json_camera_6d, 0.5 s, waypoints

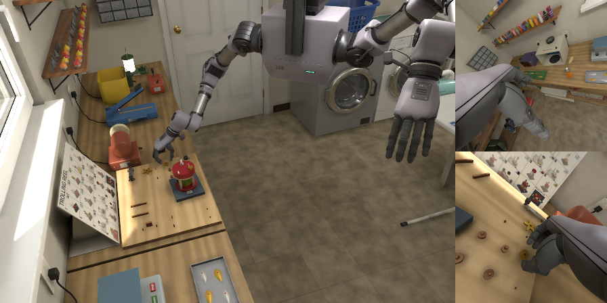R -303 40 1808, 7 80 59, -96 22 -18, 34, tips 15 22 124, 23 72 125, 5 71 125, -11 40 66, -27 38 59. L 381 -25 825, 7 81 59, 48 -54 69, 96, tips 15 12 123, 26 -105 124, 5 -106 125, -16 -106 122, -40 -102 103. Base. Camera 1127, -7 -81 -59
{"right": {"position": [-0.303, 0.040, 1.808], "rotation": [0.280, 0.550, -0.787, -0.957, 0.223, -0.185], "gripper": 0.034, "thumb": [0.015, 0.022, 0.124], "index": [0.023, 0.072, 0.125], "middle": [0.005, 0.071, 0.125], "ring": [-0.011, 0.040, 0.066], "little": [-0.027, 0.038, 0.059]}, "left": {"position": [0.381, -0.025, 0.825], "rotation": [-0.875, -0.232, 0.424, 0.478, -0.544, 0.690], "gripper": 0.096, "thumb": [0.015, 0.012, 0.123], "index": [0.026, -0.105, 0.124], "middle": [0.005, -0.106, 0.125], "ring": [-0.016, -0.106, 0.122], "little": [-0.040, -0.102, 0.103]}, "base": [0.000, 0.000, 0.000]}

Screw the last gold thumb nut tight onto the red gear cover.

{"right": {"position": [-0.302, 0.059, 1.817], "rotation": [0.279, 0.551, -0.786, -0.958, 0.220, -0.186], "gripper": 0.034, "thumb": [0.015, 0.023, 0.124], "index": [0.023, 0.072, 0.125], "middle": [0.005, 0.072, 0.125], "ring": [-0.011, 0.040, 0.066], "little": [-0.027, 0.038, 0.059]}, "left": {"position": [0.381, -0.025, 0.825], "rotation": [-0.875, -0.232, 0.424, 0.478, -0.544, 0.689], "gripper": 0.096, "thumb": [0.015, 0.012, 0.123], "index": [0.026, -0.105, 0.124], "middle": [0.005, -0.106, 0.125], "ring": [-0.016, -0.106, 0.122], "little": [-0.040, -0.102, 0.103]}, "base": [0.000, 0.000, 0.000]}
